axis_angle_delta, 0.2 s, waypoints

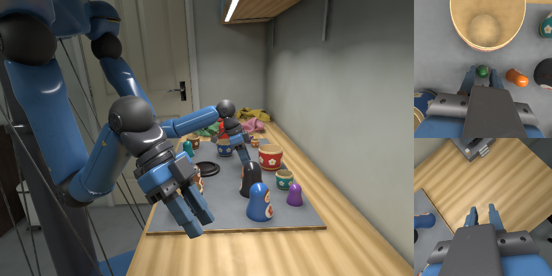R 460 -436 175, 51 -29 -81, -50 -87 0, 28. L 610 110 45, 34 -6 -94, -17 -99 0, 34. Base. Camera 498 -786 449, -4 95 -32, 100 3 -6

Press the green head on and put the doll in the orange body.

right position: 0.0 0.0 0.0
left position: 0.0 0.0 -0.1
base: 0.0 0.0 0.0
